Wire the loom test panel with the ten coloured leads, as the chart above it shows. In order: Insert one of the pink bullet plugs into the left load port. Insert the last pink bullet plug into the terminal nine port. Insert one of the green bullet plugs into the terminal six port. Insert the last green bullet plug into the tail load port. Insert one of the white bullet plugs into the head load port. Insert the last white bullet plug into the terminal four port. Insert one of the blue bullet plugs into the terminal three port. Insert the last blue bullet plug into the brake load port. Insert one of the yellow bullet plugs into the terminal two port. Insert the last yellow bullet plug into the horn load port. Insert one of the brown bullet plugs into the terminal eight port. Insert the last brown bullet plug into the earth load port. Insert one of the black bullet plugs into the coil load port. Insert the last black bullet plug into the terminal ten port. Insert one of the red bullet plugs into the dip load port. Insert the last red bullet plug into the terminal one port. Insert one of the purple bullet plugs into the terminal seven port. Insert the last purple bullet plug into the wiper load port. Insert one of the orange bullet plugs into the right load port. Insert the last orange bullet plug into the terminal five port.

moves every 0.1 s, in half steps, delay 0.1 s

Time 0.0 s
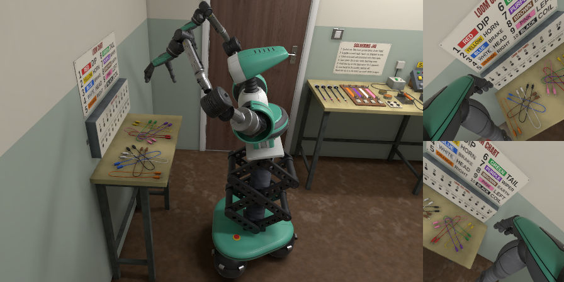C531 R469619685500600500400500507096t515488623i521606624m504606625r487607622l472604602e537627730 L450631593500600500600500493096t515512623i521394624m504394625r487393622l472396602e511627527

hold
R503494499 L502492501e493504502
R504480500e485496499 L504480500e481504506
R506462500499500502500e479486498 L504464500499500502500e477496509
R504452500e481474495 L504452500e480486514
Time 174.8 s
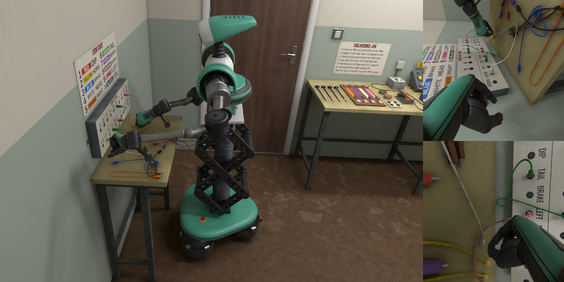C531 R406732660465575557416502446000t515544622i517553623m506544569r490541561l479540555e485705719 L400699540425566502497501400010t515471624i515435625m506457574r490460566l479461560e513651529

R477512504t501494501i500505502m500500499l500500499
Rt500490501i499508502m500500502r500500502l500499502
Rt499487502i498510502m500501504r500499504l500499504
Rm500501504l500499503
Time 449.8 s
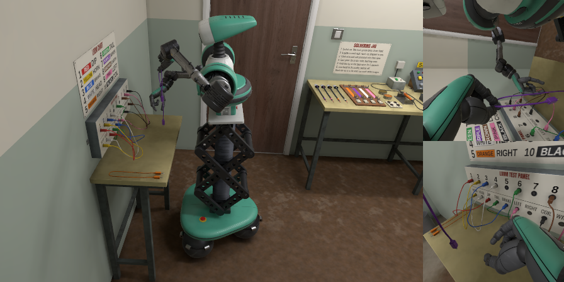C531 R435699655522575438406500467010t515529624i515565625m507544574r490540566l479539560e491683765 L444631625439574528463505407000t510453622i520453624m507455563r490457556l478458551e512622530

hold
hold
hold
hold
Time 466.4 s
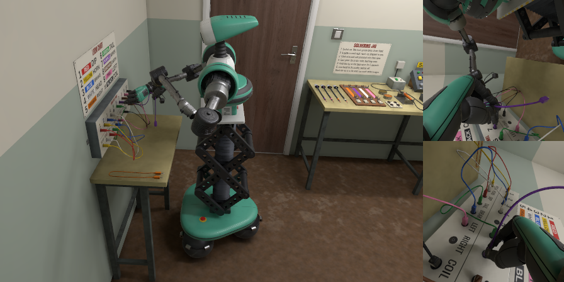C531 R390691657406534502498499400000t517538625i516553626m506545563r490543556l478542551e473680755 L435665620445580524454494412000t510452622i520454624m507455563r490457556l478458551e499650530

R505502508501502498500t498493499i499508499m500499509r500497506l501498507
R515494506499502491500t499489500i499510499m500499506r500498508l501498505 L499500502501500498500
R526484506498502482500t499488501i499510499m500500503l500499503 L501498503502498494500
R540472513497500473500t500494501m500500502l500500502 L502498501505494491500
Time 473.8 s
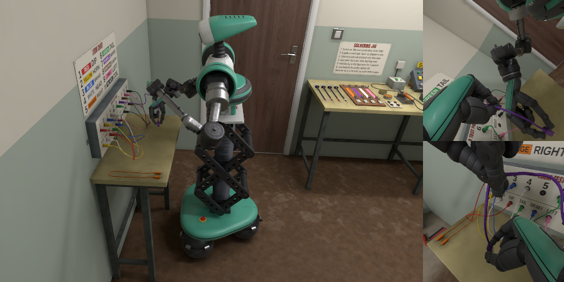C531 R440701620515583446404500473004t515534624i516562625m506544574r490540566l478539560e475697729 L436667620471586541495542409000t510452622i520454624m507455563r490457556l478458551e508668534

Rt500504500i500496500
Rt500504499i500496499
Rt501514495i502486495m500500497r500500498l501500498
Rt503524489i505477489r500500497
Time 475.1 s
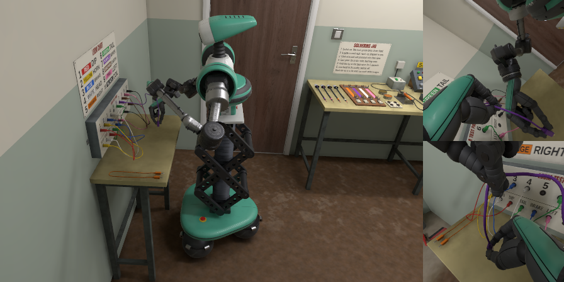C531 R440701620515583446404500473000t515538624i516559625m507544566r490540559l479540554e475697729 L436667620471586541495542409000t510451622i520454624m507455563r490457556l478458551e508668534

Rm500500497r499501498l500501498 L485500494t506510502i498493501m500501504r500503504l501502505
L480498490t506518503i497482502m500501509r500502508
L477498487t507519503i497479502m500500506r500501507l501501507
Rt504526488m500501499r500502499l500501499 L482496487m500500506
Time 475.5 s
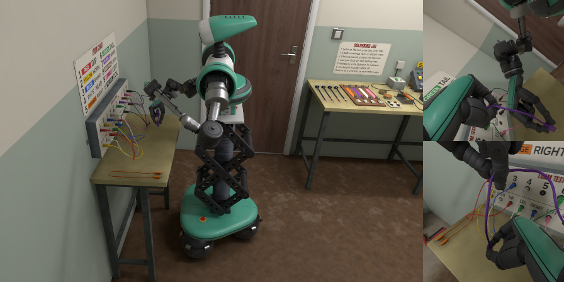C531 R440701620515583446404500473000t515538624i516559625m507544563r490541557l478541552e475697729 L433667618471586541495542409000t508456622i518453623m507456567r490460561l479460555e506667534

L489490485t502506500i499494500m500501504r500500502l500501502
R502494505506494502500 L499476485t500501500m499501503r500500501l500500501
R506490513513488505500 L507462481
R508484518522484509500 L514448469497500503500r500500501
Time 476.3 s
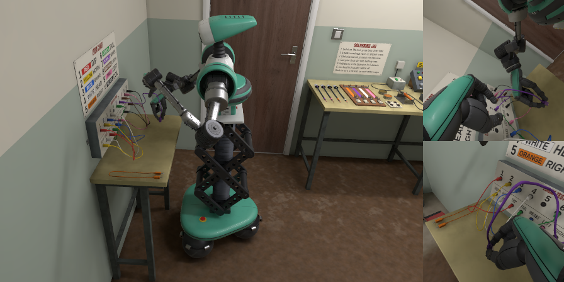C531 R442697627515593468410499456000t515538624i516559625m507545562r490543556l478542551e468691730 L435652604465587534493534406010t515471624i515435625m506457574r490460566l479461560e505665533

R509482527526476516500 L518482453481498510500
R504482529524474516500 L513488466486500508500
R499484532524474516500 L509492476490500505500
R491484535521472517500
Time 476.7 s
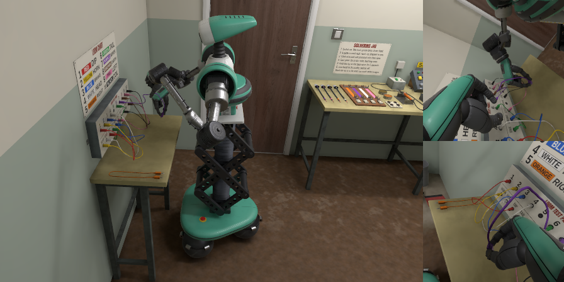C531 R443693633508599488420499440000t515538624i516559625m507545562r490543556l478542551e461683732 L438649594459588523492522403010t515471624i515435625m506457574r490460566l479461560e507666534

R485486539518470515500 L501498496
R472486545516468515500
R462488550513468516500
R459488551511468515500
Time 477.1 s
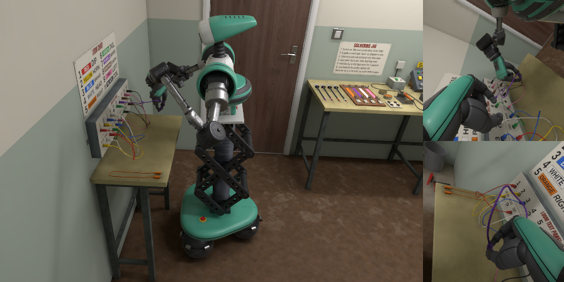C531 R438690643497600502436500423000t515538624i516559625m507545562r490543556l478542551e459677738 L439648593458588522492520402010t515471624i515435625m506457574r490460566l479461560e507666534

R466490549511468517500
R474490546512470519500 L500500500
R482490542513472522500
R489488539512472526500
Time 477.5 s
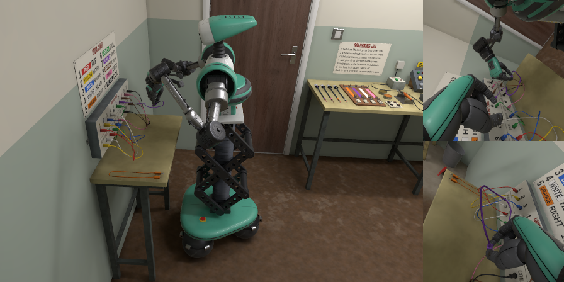C531 R431689653483598508456500410000t515538624i516559625m507545562r490543556l478542551e462672749 L439649593458588522492520402010t515471624i515435625m506457574r490460566l479461560e507666534

R497488537511474528500
R502490535509476527500
R502490533507476526500
R502492529506480524500
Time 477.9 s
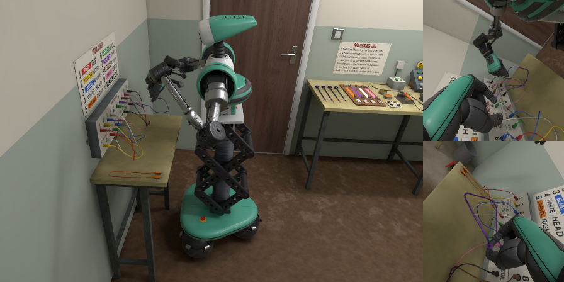C531 R429686661462592510474499403000t515538624i516559625m507545562r490543556l478542551e467668758 L439649593459588522492521402010t515471624i515435625m506457574r490460566l479461560e507666534

R502494524504484519500
R502496518503488514500
R499496513503492510500
hold
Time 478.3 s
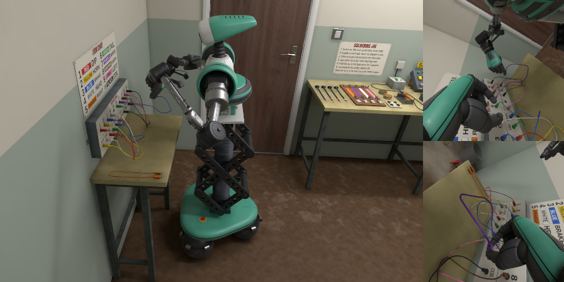C531 R429685666449586507485500401000t515538624i516559625m507545562r490543556l478542551e473666765 L439649593458588522492521402010t515471624i515435625m506457574r490460566l479461560e507666534

hold
R500500500500500500500
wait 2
R495512518500498504500
R491528535500494511500
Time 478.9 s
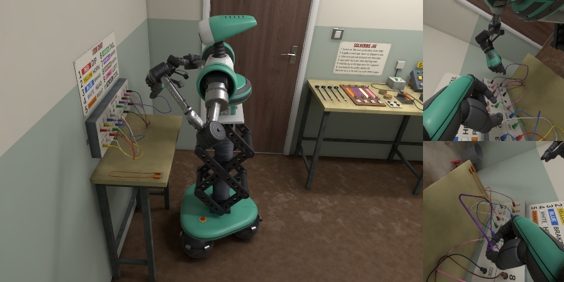C531 R429684666448585507486500401000t515538624i516559625m507545562r490543556l478542551e474665766 L439649593458588522492520402010t515471624i515435625m506457574r490460566l479461560e507666534

R486544554501492515500
R481552566501492520500
R476558570502492522500
R469560565502492522500
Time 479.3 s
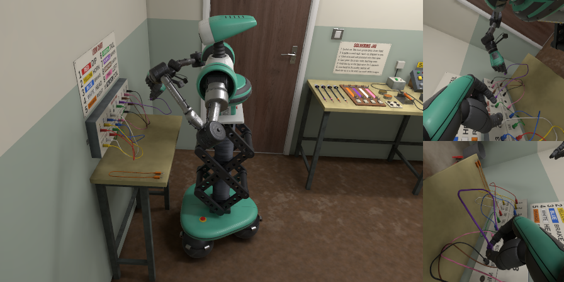C531 R425693677439579505491499400000t515538624i516559625m507545562r490543556l478542551e488662775 L439649593458588522492521402010t515471624i515435625m506457574r490460566l479461560e507666534

R455560549502494522500
R442558536501496520500
R426546519501498515500
R419534510501500509500
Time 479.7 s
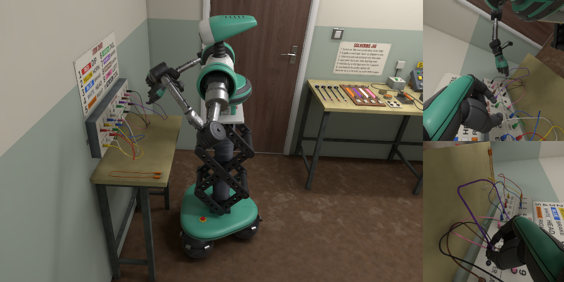C531 R416705688427568503496500400000t515538624i516559625m507545562r490543556l478542551e497660780 L439649593458588522492521402010t515471624i515435625m506457574r490460566l479461560e507666534

R426518504t505526488e458516480
R438508500499500502500
R454502497t503526488
R465502495
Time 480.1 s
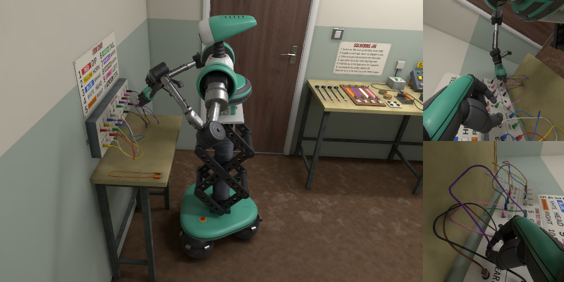C531 R400711689424565503497500400000t516538624i516559625m507545562r490543556l478542551e489664775 L438649593458588522492520402010t515471624i515435625m506457574r490460566l479461560e507666534

R476502491
R482502485
R491500479
R494500481
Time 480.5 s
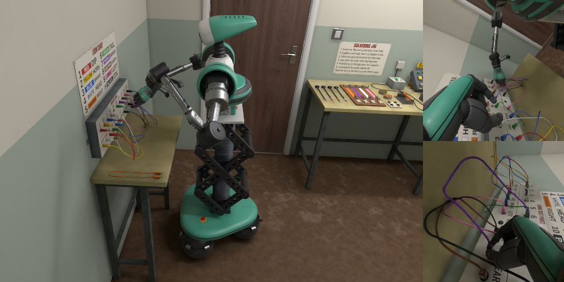C531 R394711687424565502497500400000t515538624i516559625m507545562r490543556l478542551e485666772 L439649593458588522492520402010t515471624i515435625m506457574r490460566l479461560e507666534

R498500489
R500500494
hold
hold
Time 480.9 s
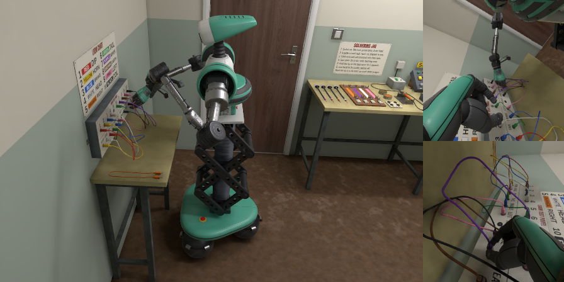C531 R393712685424565502497500400000t515538624i516559625m507545562r490543556l478542550e483668771 L439649593458588522492520402010t515471624i515435625m506457574r490460566l479461560e507666534

hold
hold
R497504501
R495508502500498500500
R493506502
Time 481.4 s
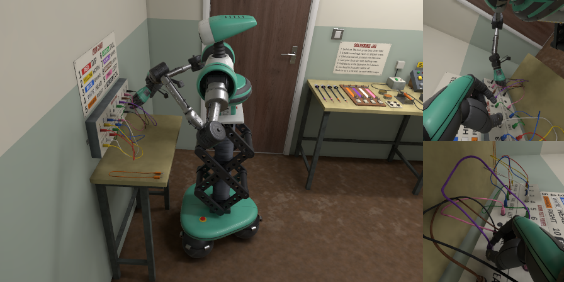C531 R393712684424565502497500400000t515538624i516559625m507545562r490543556l478542551e483668771 L439649593458588522492520402010t515471624i515435625m506457574r490460566l479461560e507666534

R491502501
R489500500
R489500500
R489500500
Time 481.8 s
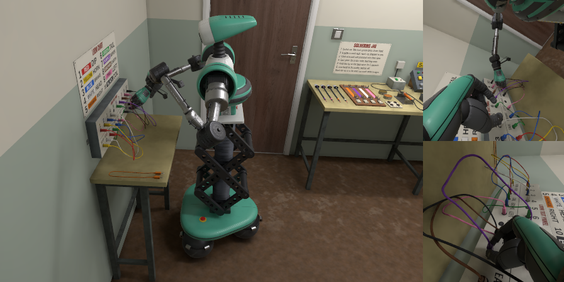C531 R392713684424565501498499400000t515538624i516559625m507545562r490543556l478542551e482668770 L439649593458588522492520402010t515471624i515435625m506457574r490460566l479461560e507666534

R489500502
R491498501
hold
hold
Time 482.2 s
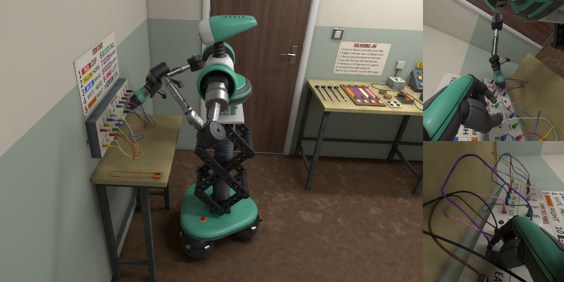C531 R390713685424565501498500400000t516538624i516559625m507545562r490543556l478542551e481668770 L439648593458588522492520402010t515471624i515435625m506457574r490460566l479461560e507666534

R496500500
hold
hold
R493500502
R491500501500500500500t503528487i505473487
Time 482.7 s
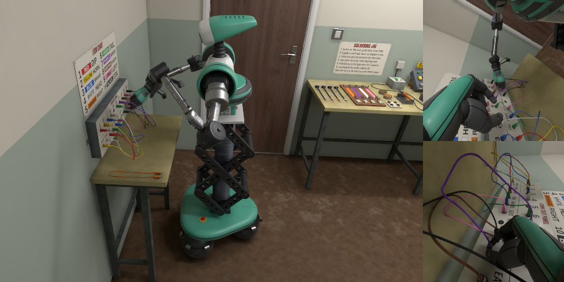C531 R390713685424565501498500400000t516538624i516559625m507545562r490543556l478542551e481668770 L439648593458588522492520402010t515471624i515435625m506457574r490460566l479461560e507666534

R491500501500500511500
R491502501500502522500
R493502502501502526500
R493502502500500528500
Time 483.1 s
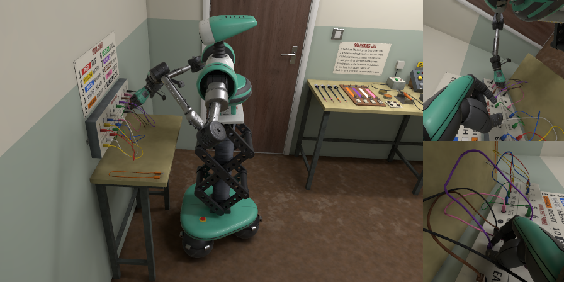C531 R389713685419559502498500400000t516538624i516559625m507545562r490543556l478542551e483670770 L439648593458588522492520402010t515471624i515435625m506457574r490460566l479461560e507666534

R490500503502500529500
R486500503502502529500
R479500505501502520500
R474500505
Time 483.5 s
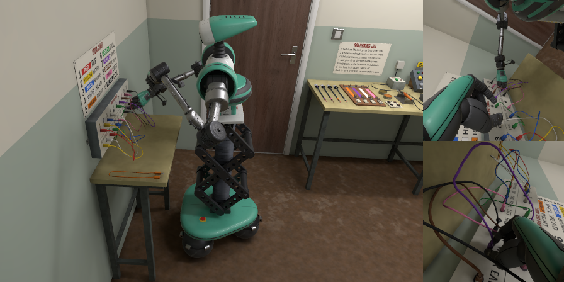C531 R389713684409542502498500400000t517538624i516559625m507545562r490543556l478542551e489678768 L439648593458588522492520402010t515471624i515435625m506457574r490460566l479461560e507666534

R472498506
R476500506
R481500506
hold
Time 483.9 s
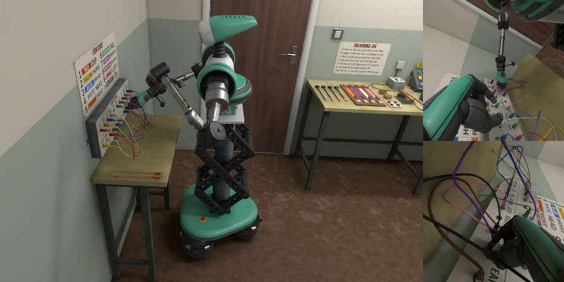C531 R386713685408539502498500400000t518538624i516559625m507545562r490543556l478542551e489679767 L439648593458588522492520402010t515471624i515435625m506457574r490460566l479461560e507666534

hold
hold
R488500504t500525489i504476489m500500501r500500501l500499501 L490522492497500501500
R494500504t499512495i502487495m500499505r500498503l501498503 L486548480495500502500
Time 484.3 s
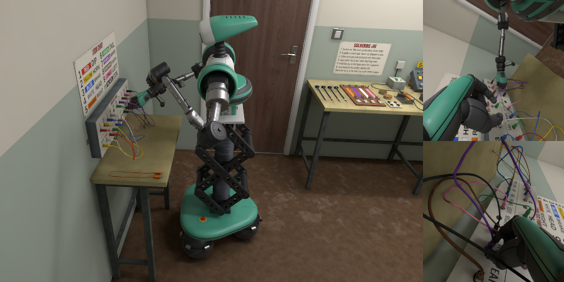C531 R386713685408539502498499400000t518538624i516559625m507545562r490543556l478542551e488679767 L439648593458588522492520402010t515471624i515435625m506457574r490460566l479461560e507666534

R500500504t497496500i499501500m500499509r500498505l501498506 L484572468494498504500
R507500503t497491500i498505500m500498509r500498508l501498507 L485586462492498505500e539556528
R525490503500500494500t497489501i499505501m500500503 L490592460491496507500e545552532
R545478504499500485500i499504500m499500502l500499504 L497592458490496509500e550552536
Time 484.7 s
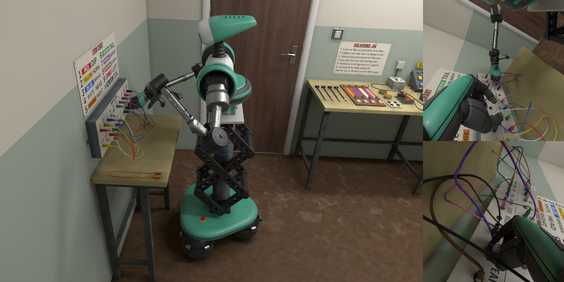C531 R387713685408539502497500400002t516535624i515562625m507544570r490541561l479540556e490680767 L436663587456588518493516402010t515471624i515435625m506457574r490460566l479461560e512677538

R563456503500504477500t500497500m499500502r500500502 L506590455490494509500e558552544
R574440496499508470500i500500499m500500502 L515590456488490510500
R569438488500512466500t500501500m500500502r500500501 L523588455487488512500
R558446483500516466500 L532588455486488514500
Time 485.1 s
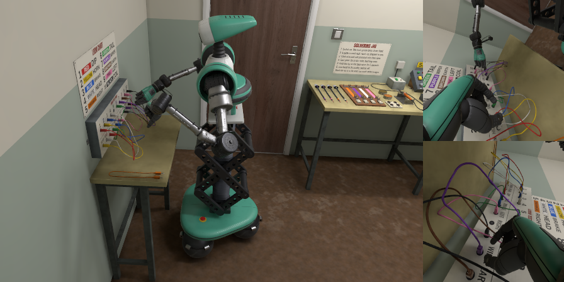C531 R399704686415553505494500400011t515528624i515565625m506543573r490540565l478539560e492671773 L437683577449586509497508400010t515471624i515435625m506457574r490460566l479461560e525688548

R546452479498518465500 L532586455487490517500
R543456478498518465500i500500501 L529586453491492518500
R541460477498518465500 L526588450495498519500
R539462476496518466500 L522592448498506523500
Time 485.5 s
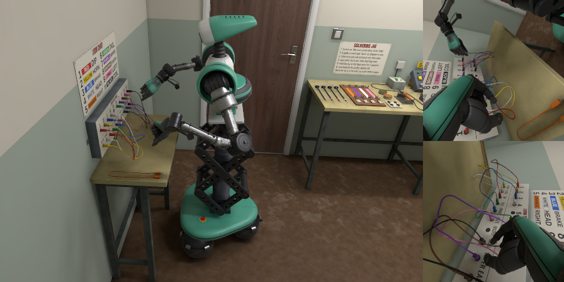C531 R411695682432572514482502402010t515529624i515565625m506543574r490540566l478539560e487669772 L444702566439579498504500400010t515471624i515435625m506457574r490460566l479461560e542696564

R535466475494520466500 L516594453500510522500
R531468475493520467500 L511594459501510520500
R525476480494516472500 L506582474499508513500
R519484484493514478500 L502566488500504504500
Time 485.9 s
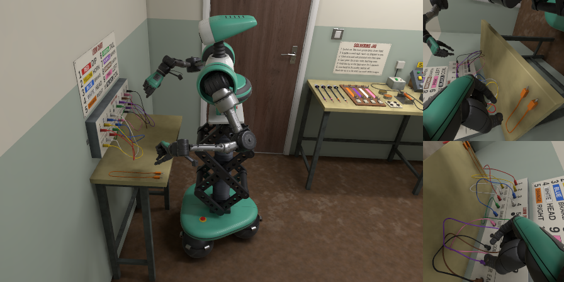C531 R420687677454587519469504405011t515529624i515565626m506543574r490540566l478539560e477670765 L448722557427569501499500400010t515471624i515435625m506457574r490460566l479461560e547698574

R513488488496510483500 L499548497
R510492491496508488500 L498534499
L500518500
R503498499
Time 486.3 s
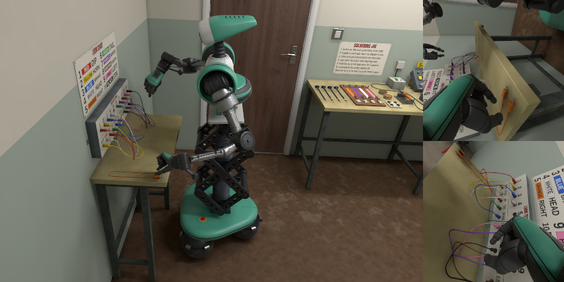C531 R423685674468593519462505408011t515529624i515565626m506543574r490540566l478539560e472670761 L448733555426567503497501400010t515471624i515435625m506457574r490460566l479461560e546700576

hold
hold
hold
hold
L503512497
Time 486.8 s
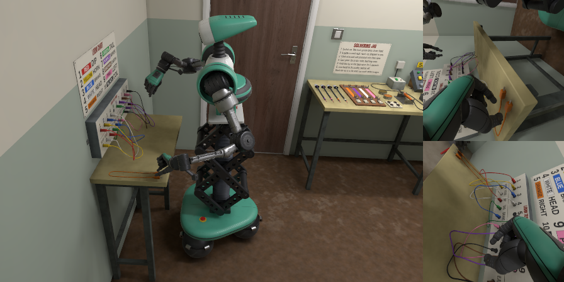C531 R424685674468593518461505408011t515529624i515565626m506543574r490540566l478539560e472670761 L448734555426567503497501400010t515471624i515435625m506457574r490460566l479461560e546700576

L507524494
L506526496
L503520499
L500514500
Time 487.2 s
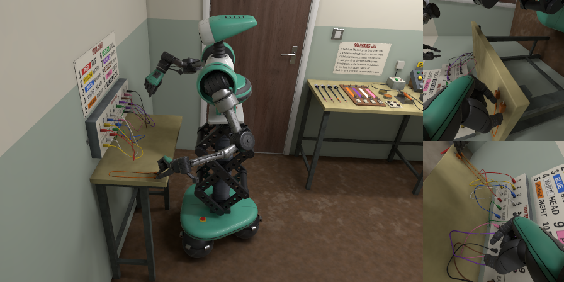C531 R424685674468593518461505408011t515529624i515565626m506543574r490540566l478539560e472670761 L449737554426567503497500400010t515471624i515435625m506457574r490460566l479461560e546700577

L500510500
hold
L500502500
Lt500497500i500501501
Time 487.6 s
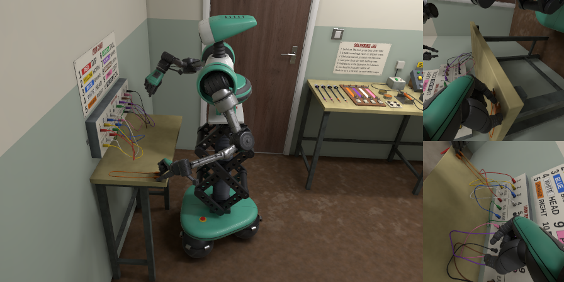C531 R424685674468593518461505408011t515529624i515565626m506543574r490540566l478539560e472670761 L449740554426567503497500400010t515471624i515435625m506457574r490460566l479461560e546700577

Lt500495500i500503501
Li500504500
Lt500495500i500507500
Lt500495500i501507500
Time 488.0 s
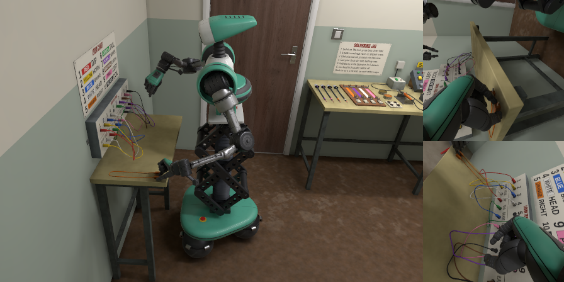C531 R424685674468593518461505408011t515529624i515565626m506543574r490540566l478539560e472670761 L449740554426567503497501400004t515467624i515438626m506457574r490460566l479461560e546700577

Li501506500
Lt500499500i500504499
Lt501489496i502513495m500500499r500500498l500500499
Lt503478491i504522490m501500497r500500497l501500497
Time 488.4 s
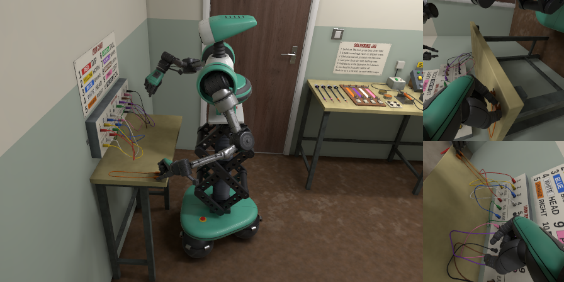C531 R424685674468593518461505408011t515529624i515565626m506543574r490540566l478539560e472670761 L449740554426567503497501400001t515465625i516441626m506457574r490460566l479461560e546700577

hold
Lt502487495i502512495m500500497r500500497
Lt502485494i502515494m500500497r500500497l501500498
Lt502487495i502513495m500500497l501500498
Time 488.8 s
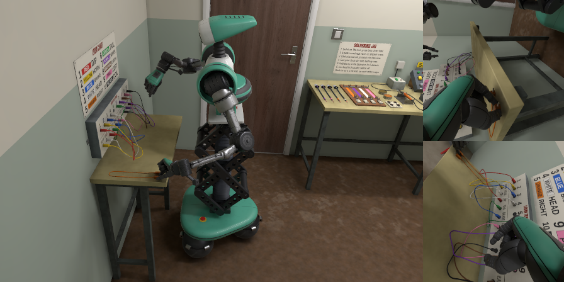C531 R424685674468593518461505408011t515529624i515565626m506543574r490540566l478539560e472670761 L449740554426567503497501400000t515464624i516442625m506457571r490460563l479461557e546700577

Lt501488496m500500497r500500497l500500498
Lm500500497l500500498
Lt502486495i502514495m500500497r500499497l500500498
Lt502483494i502517494m500500497l500499498
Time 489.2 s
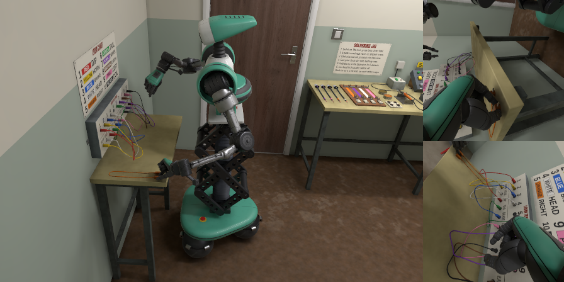C531 R424685674468593518461505408011t515529624i515565626m506543574r490540566l478539560e472670761 L449740554426567503497501400000t515464624i516442625m506456567r490460560l479461554e546700577

L500498500t502486495i502514495m500500497r500499497l500499498
L500486500t502488496i502512496
L500472500m500499498r499499498l500499499
L500454500l500499499
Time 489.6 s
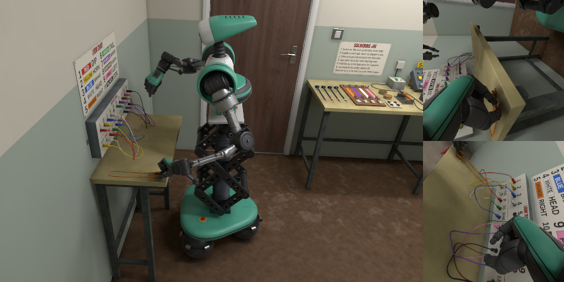C531 R424685674468593518461505408011t515529624i515565626m506543574r490540566l478539560e472670761 L449738554426567503497501400000t515464624i516442626m507456564r490459557l479460552e546700577

L500436500503498497500
L499416502509494486500
L496400500515492478500
L496396500519490473500t502486496i502514495r500499500
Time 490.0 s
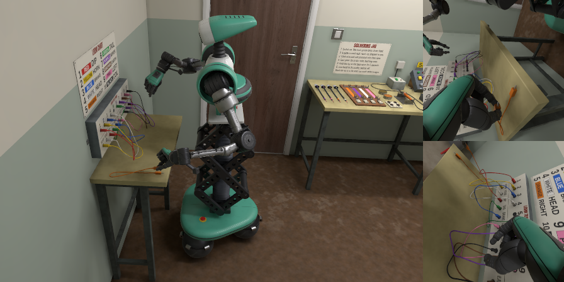C531 R424685674468593518461505408011t515529624i515565626m506543574r490540566l478539560e472670761 L449723554431572504500505400000t515464624i516442626m507455563r490458556l478459551e547698574

L494398500522490470500t502483494i503517493
L491402501522488470500t503480493i504519492
L491404501522488470500t503478491i504522490r500499500
L491404501521488472500t504475490i504524489
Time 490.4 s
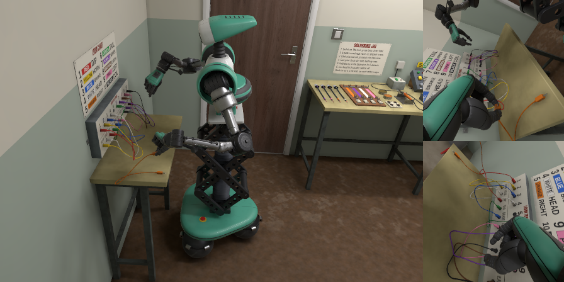C531 R424685674468593518461505408011t515529624i515565626m506543574r490540566l478539560e472670761 L448702555447584511511519403000t515464624i519443626m507455563r490457556l478459551e541694562

R500500500501500498500 L489404500521488472500t504473488i501527487e463462439
R501498496498504495500 L489404502524488471500t506473488e463456441
R505496491495506492500 L489402502524486471500i505526487
R509496488494508487500 L488400504523486473500
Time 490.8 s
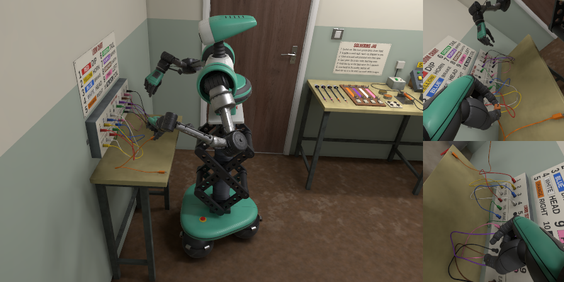C531 R424685673471594518460505409011t515529624i515565626m506543574r490540566l478539560e471670761 L446681555464591522525532409000t514463624i517443626m507455563r490457556l478459551e533686549

R509496486493512485500 L487400506523486473500
R512496481490514481500 L487398506523486473500
R510498478487516478500 L487396506523486473500e466438459
R509502476485518477500 L488396508523486474500e469436464
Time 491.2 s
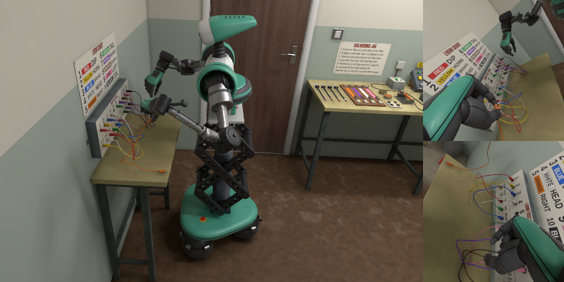C531 R427684669484598514453505412011t515529624i515565626m506543574r490540566l478539560e469671757 L443659557480592535541540418000t514463624i516443625m507455563r490457556l478459551e524676539

R509506476483518478500 L489396511523486474500e468438471
R507508477483518478500 L489398511523484473500e471440476
R507510477482516480500 L491402514523484473500
R506512474482516480500 L490406515523486473500
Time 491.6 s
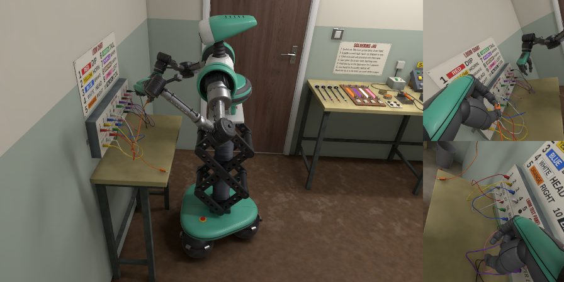C531 R429686664502600503442503419011t515529624i515565626m506543574r490540566l478539560e468675754 L441637559494587549558543431000t514463624i516443625m507455563r490457556l478459551e517662532

R504516474482518480500 L491412518523486473500t506476490i504523490
R504516474481518482500 L493422523523486473500t507474488i505525488
R504518474479518483500 L494432528523486474500t506476490i504523490
R504520474479518483500 L496442533523486474500t504484494i503515494r500500499
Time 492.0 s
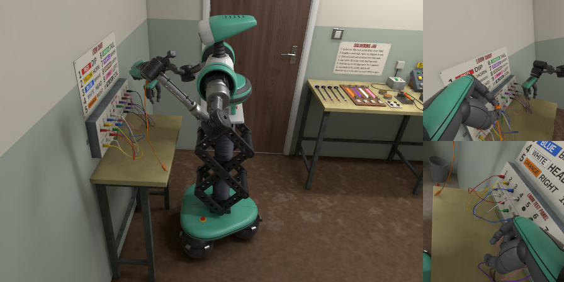C531 R431689657515598488432501427011t515529624i515565626m506543574r490540566l478539560e469679751 L440618564505578563573540445000t516463624i516443626m507455563r490457556l478459551e512651529

R502524471479516483500 L497452537523486473500t502488496i502512496
R499528468480516484500 L498460544523486473500
R498532467480518484500 L500466551523488473500t501488496
R496536464479518483500 L502474556519490477500i502513495
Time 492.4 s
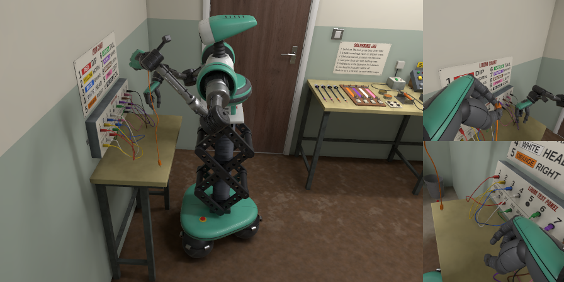C531 R431694650524592471423500436011t515529624i515565626m506543574r490540566l478539560e474686749 L439608573512564576585532459000t517464624i516442626m507455563r490457555l478459551e510647529

R496538464479518483500 L501480558515492482500
R498536467482516487500 L503484559511492487500
R496532471485514490500 L505490560508494490500
R497526475486512491500 L505496560
